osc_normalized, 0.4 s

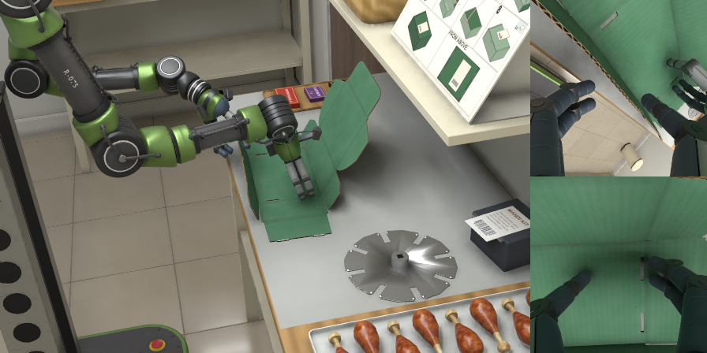R 574 -68 20, 25 -3 -97, -1 -100 3, 68, tips 0 -42 144, 12 42 147, -12 44 145. L 441 68 67, 36 -35 -86, 61 -61 51, 54, tips 0 36 145, 12 -36 147, -12 -35 146. Base. Camera 289 -1529 996, 11 84 -54, 98 -18 -7

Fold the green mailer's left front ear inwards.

[0.000, 0.000, 0.000, 0.000, 0.000, 0.000, -0.08, 0.000, 0.000, 0.000, 0.000, 0.000, 0.000, 0.000, 0.000, 0.000, 0.096, 0.311, -0.094, 0.088, 0.088, -0.002, 0.13, 0.000, 0.000, 0.000, 0.000, 0.000, 0.000, 0.000, 0.000, 0.000, 0.000, 0.000, 0.000]
